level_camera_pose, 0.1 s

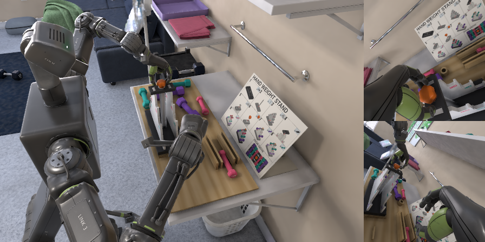R 23 594 612, 8 88 46, 15 -47 87, 35, tips 15 22 124, 24 72 125, 6 72 125, -10 40 66, -21 39 60. L -96 642 998, 0 100 0, -91 0 -42, 46, tips 16 -16 124, 24 -77 125, 7 -77 125, -10 -40 66, -21 -39 60. Base. Camera 953, 0 66 75, 100 1 0
R506648403508588546515453587035t500500500i500500500m500500500r500500500l500500500 L476661499500600500409500458046t500500500i500500500m500500500r500500500l500500500 B500500500

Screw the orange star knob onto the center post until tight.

R506649403508588547515453587035 L476661499500600500437500422045t499499500i500502500m500502500
